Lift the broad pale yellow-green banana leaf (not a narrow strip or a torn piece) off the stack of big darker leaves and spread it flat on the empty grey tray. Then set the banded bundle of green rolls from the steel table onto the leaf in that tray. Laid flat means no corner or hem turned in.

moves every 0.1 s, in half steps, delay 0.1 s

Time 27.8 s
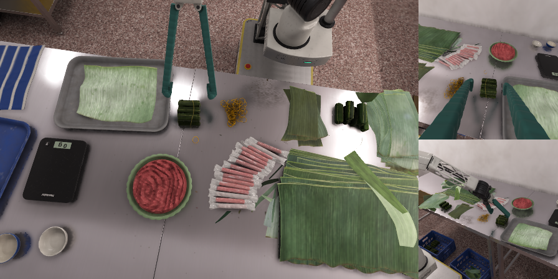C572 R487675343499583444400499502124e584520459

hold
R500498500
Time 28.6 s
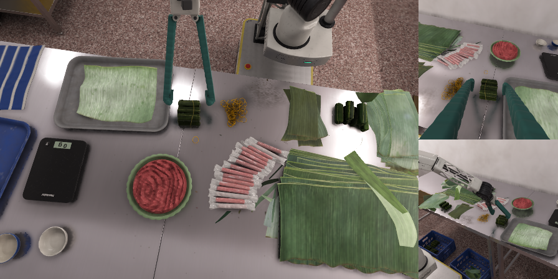C572 R487680338500584445400500500113e579521455

R497536471
R498536473
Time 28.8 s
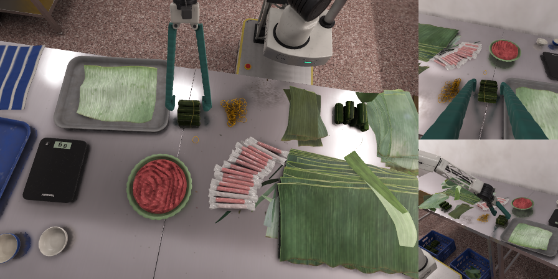C572 R486684335500583445400500501098e576523452

R500532477
R498532479
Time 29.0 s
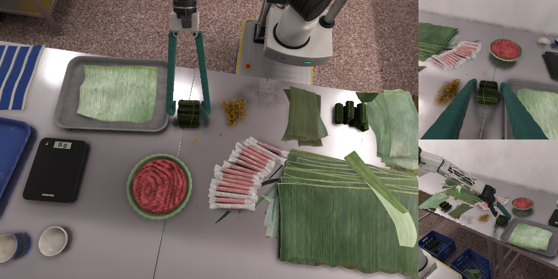C572 R486688332500583445400500501097e573524449

R499530481
R502524482
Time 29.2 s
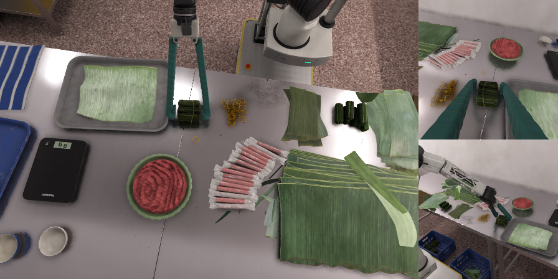C572 R486691330500583445400500501097e571525447

R500512489
hold
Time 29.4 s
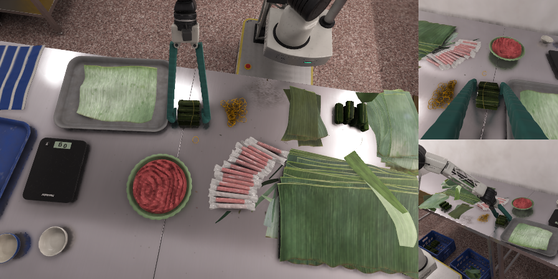C572 R486693329500583445400500501097e569526445

R500502500500500500472
hold
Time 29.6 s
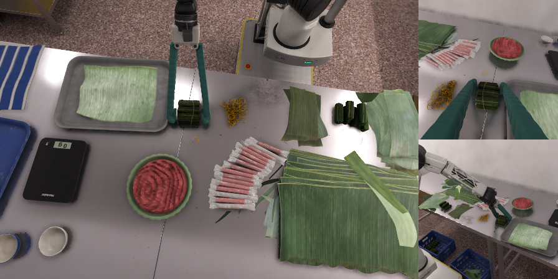C572 R486693328499583445400499501097e569526445

hold
R500502500499500498500
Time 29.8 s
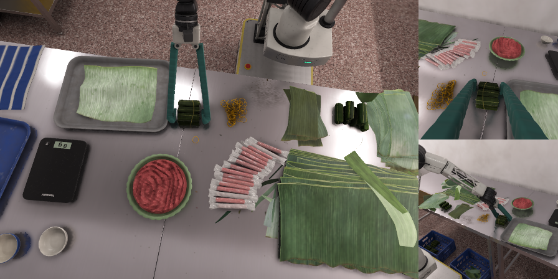C572 R486693328499583445400499501097e570526445

hold
hold
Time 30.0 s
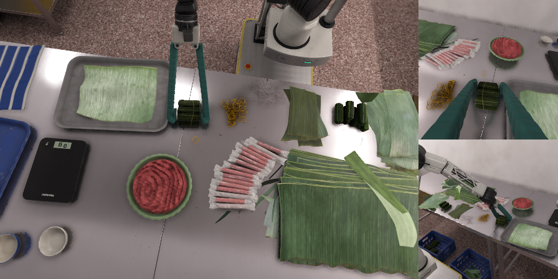C572 R485693329498583444400499501092e570526445

hold
hold
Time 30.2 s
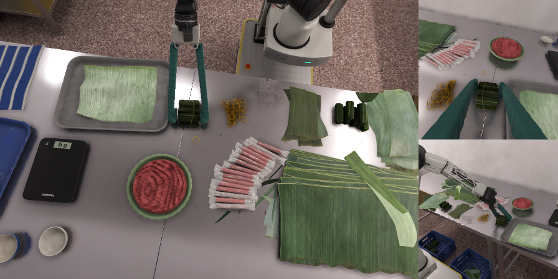C572 R485693329499583445400499501087e570526445

hold
hold
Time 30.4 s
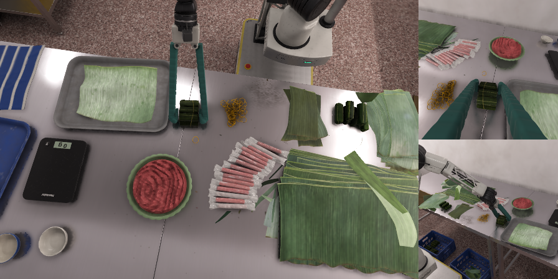C572 R486693329499583445400500501079e569526445

hold
hold
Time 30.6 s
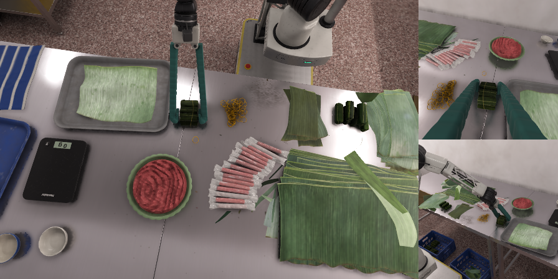C572 R486693329499583445400500501074e569526445

hold
R502488499
R502470499500500500496
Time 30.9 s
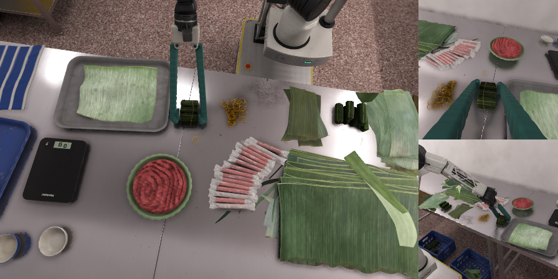C572 R486693329499583445400500501073e569526445

R500450500
R498440501
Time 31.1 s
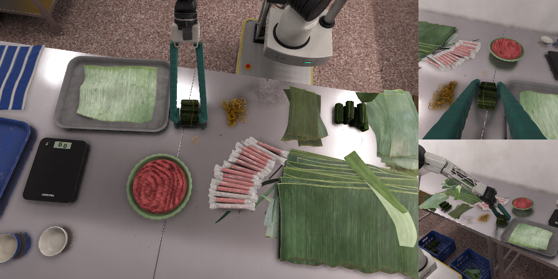C572 R486691328499583445400500501072e571525446

R500448500
R500464500
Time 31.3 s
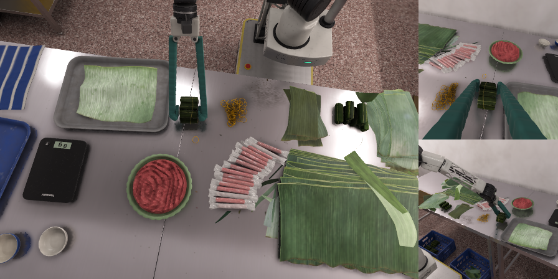C572 R486685328499583445400500501072e574524448

R500482500
hold
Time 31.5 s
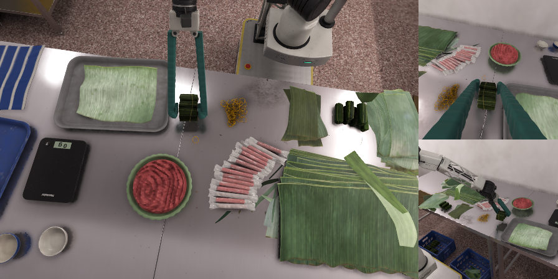C572 R486681328499583445400500501072e575523449

hold
hold
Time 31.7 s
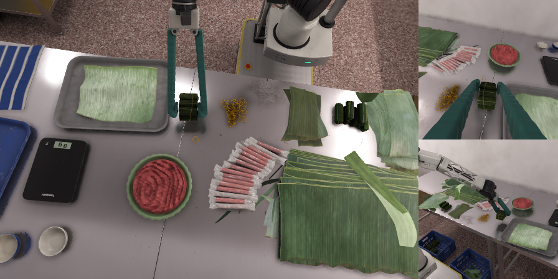C572 R486680328499583445400500501072e576523449

R485494506
R466490513
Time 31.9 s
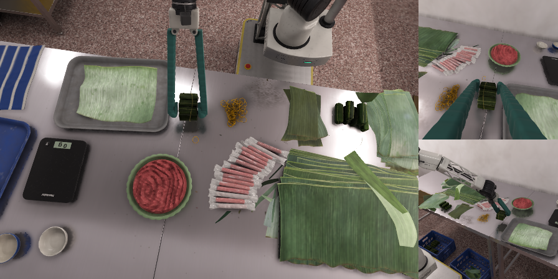C572 R486680328499583444400500501072e576523449

R442488522
R425486529
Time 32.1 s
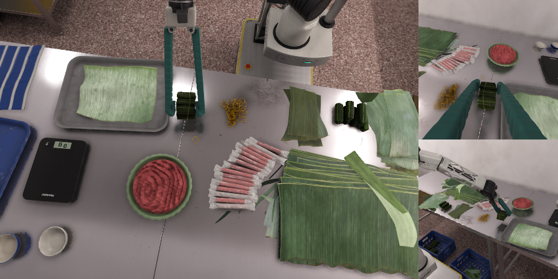C572 R482679330499583445400500501072e574524450

R412484534500502500500
R407486536500504500500
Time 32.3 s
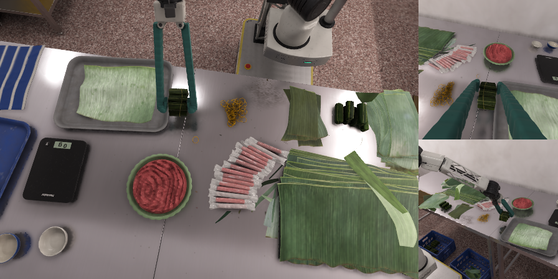C572 R475678333500583444400500501072e569525450

R403492538499508503500
R403496538499510503500
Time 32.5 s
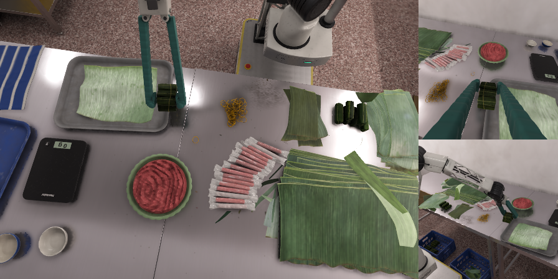C572 R464676337500583444400501502072e563527450

R402498540499510503500
R401502538499512503500
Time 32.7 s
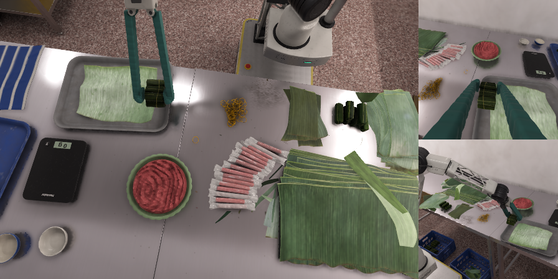C572 R454676341498583444400501505072e558529450

R403502538499512503500
R403502538500512504500
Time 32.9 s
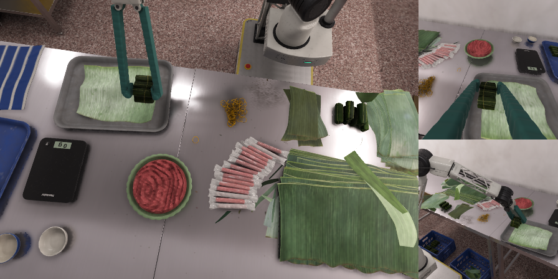C572 R443676345497582443400501508072e552531451

R401500538500512504500
R401502538499514503500
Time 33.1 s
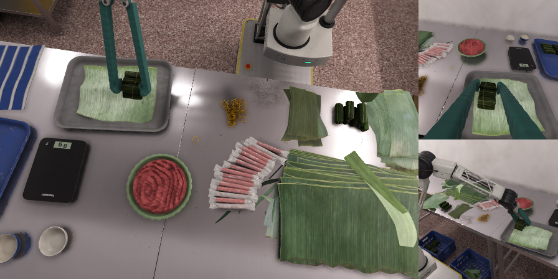C572 R433676349494582443401501512072e546533452

R401502538499514503500
R403502538497512503500
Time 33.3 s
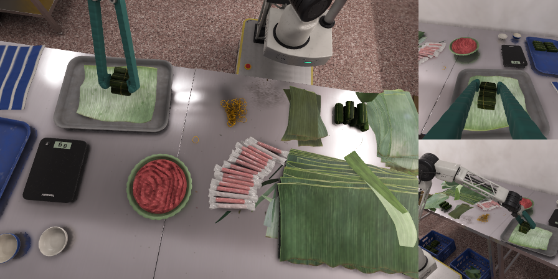C572 R425676352492582443401501515072e541536453

R405502537497512503500
R410510535499512503500
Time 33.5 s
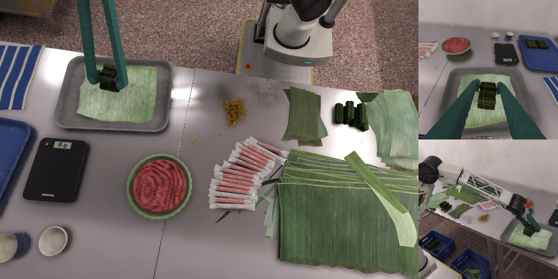C572 R411677357489581443402501520072e535539454

R437532525499508503500
R466550513499506503500
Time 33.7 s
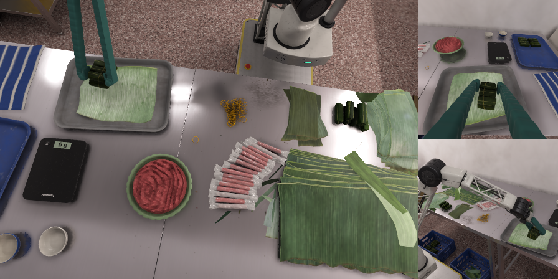C572 R401678361487581443403501524072e529542455

R487554505
R499544503
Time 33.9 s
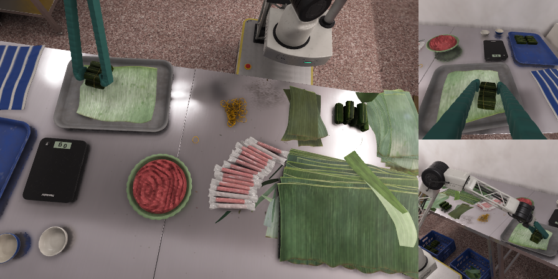C572 R397684362486580442403501525072e525545455

R503534501
R502524499
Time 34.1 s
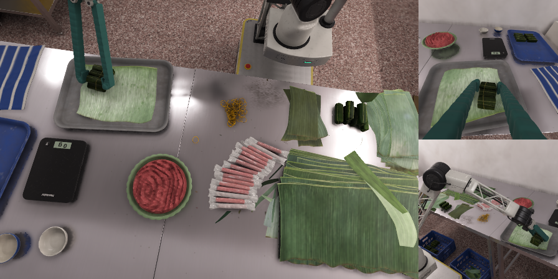C572 R397689363484580442404500526072e524546454

R502514499
hold
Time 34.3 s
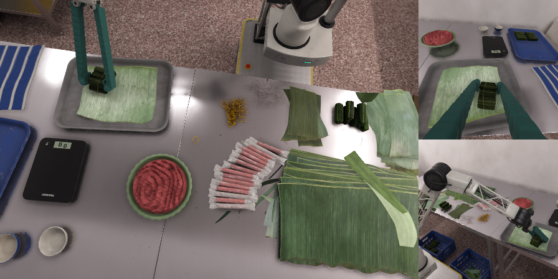C572 R397692362484580442404500527072e523546454

hold
hold
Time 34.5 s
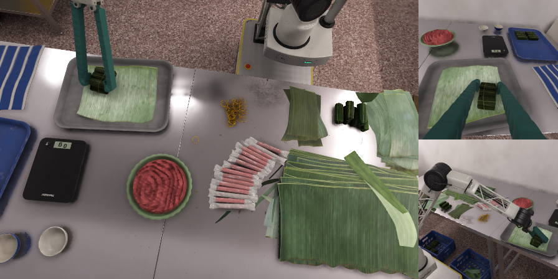C572 R397692362484580443404500527072e523546454

R500504500500500500540
R500504500500500500540
R500504500500500500540
R500504500500500500540
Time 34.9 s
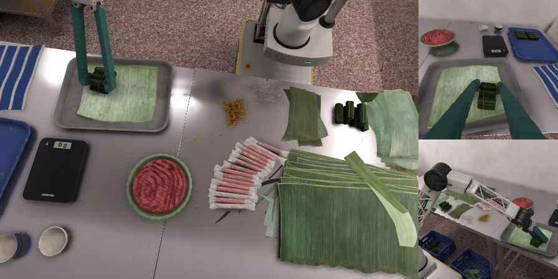C572 R397692362484580443404500527072e523547454

R500504500500500500540
R502498499500500500536
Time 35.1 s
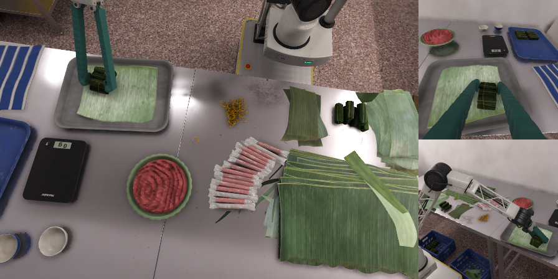C572 R397692363484581443404500527078e522547454

hold
hold
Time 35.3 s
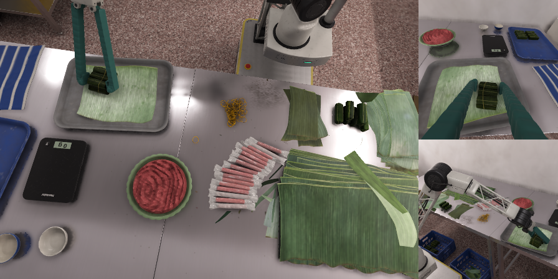C572 R397692362484581443404500527095e523547454

R500500500
hold
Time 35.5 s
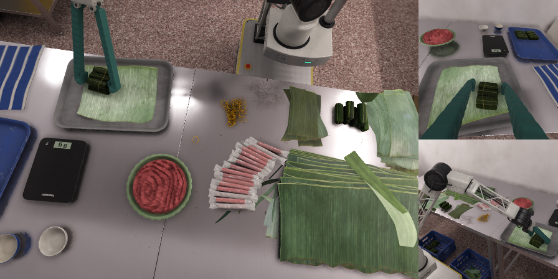C572 R397692362484581443404500527109e523547454

R501498502498500501503
R503486507
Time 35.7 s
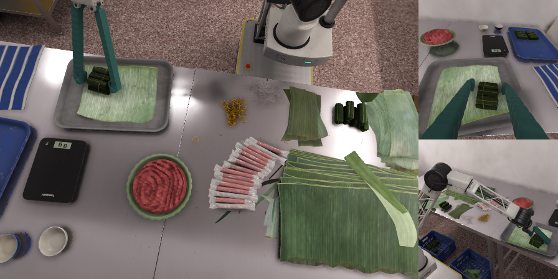C572 R397692362484581443404500527114e523547454

R504472516500500500505
R506456521
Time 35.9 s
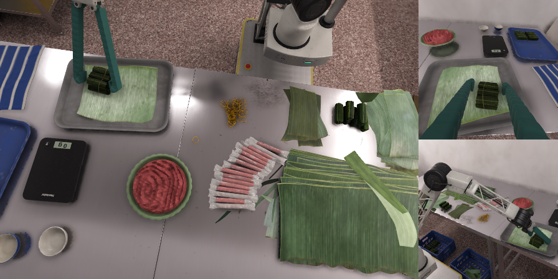C572 R397691363484580442404500527117e523546454

R508446527500500500503
R510434532
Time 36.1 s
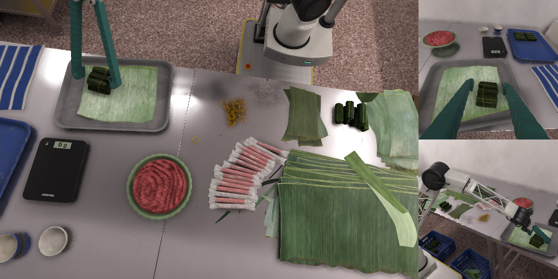C572 R397687365484580442404500527122e525544456

R509428535
R512420536
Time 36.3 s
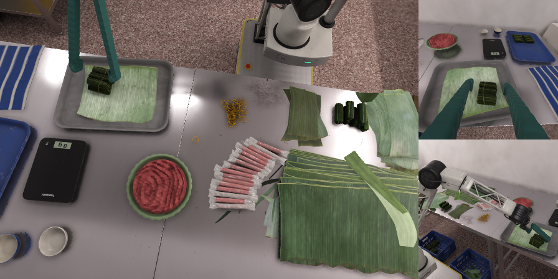C572 R398682368484580442404500527125e529542458

R510418537
R509422533
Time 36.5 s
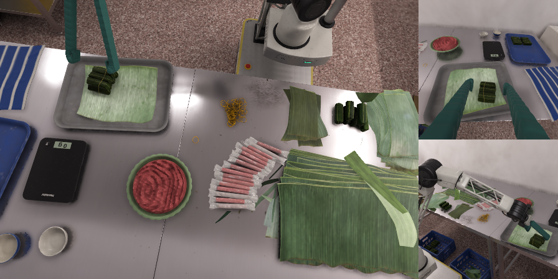C572 R400672373484580442404500527125e533539461

R508434527
R506452521
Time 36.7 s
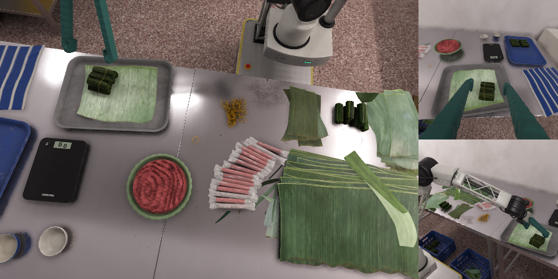C572 R400663376484580442404500527125e537537463

R504468516
R502486506
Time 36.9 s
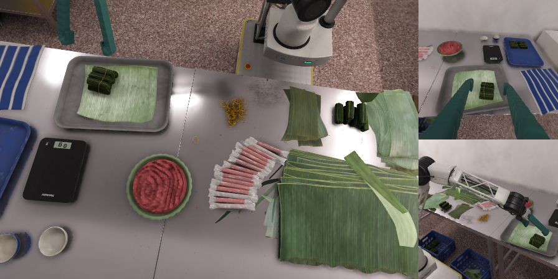C572 R401658379484580442404500527125e539535464

hold
hold
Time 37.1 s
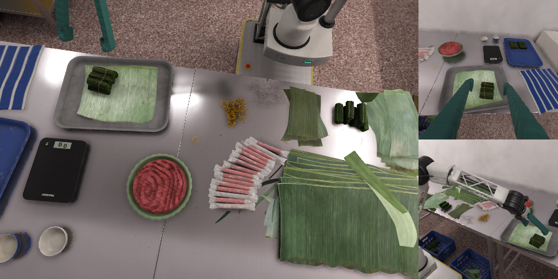C572 R401656380484580442404500527125e539535465

hold
hold
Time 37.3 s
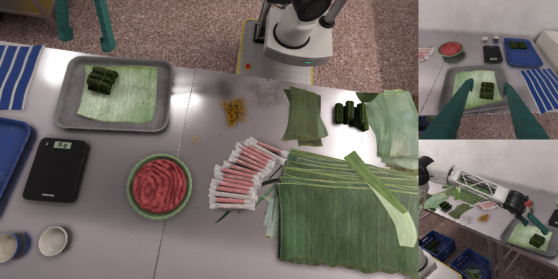C572 R401656380484580442404500527125e539535465

hold
hold
